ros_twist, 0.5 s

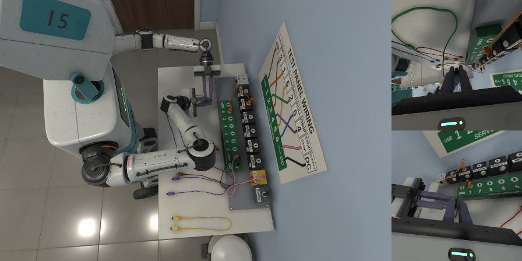R 500 42 137, 77 20 -61, -18 -85 -50, 11. L 504 60 121, -18 -85 -50, 98 -21 0, 15. Base. Camera 290 -431 1069, 10 34 -93, 96 -28 1

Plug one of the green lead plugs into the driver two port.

right_twist: {linear: {x: 0.000, y: 0.000, z: 0.000}, angular: {x: 0.00, y: 0.00, z: 0.00}}
right_gripper: {position: 0.000}
left_twist: {linear: {x: 0.003, y: 0.014, z: 0.008}, angular: {x: 0.00, y: 0.00, z: 0.00}}
left_gripper: {position: 0.033}
cmd_vel: {linear: {x: 0.000, y: 0.000}, angular: {z: 0.000}}
